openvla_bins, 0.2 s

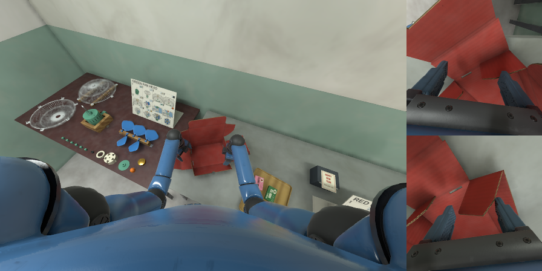R 149 149 896, -12 53 84, -13 83 -54, 73. L -121 119 910, 15 52 84, 53 -76 38, 94. Base. Camera 911, 0 -54 -84

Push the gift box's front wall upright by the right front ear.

128 129 129 128 128 128 199 128 128 128 128 128 128 255 128 128 128
